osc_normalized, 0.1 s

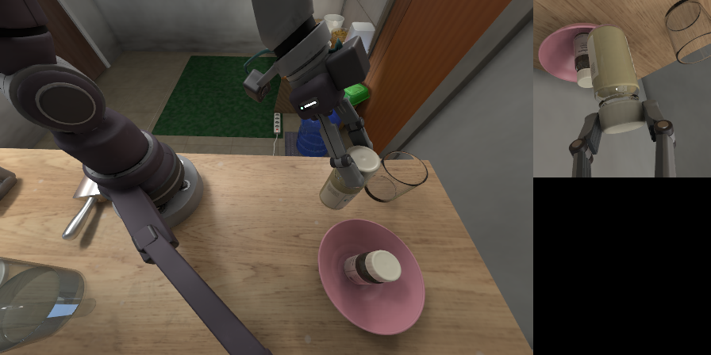R 203 -269 1013, 23 -64 -73, 94 33 0, 38. Camera 46 -290 1171, 35 38 -85, 73 -68 0

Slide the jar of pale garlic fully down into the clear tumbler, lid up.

[0.133, -0.046, 0.018, 0.002, 0.001, 0.113, 1.00]
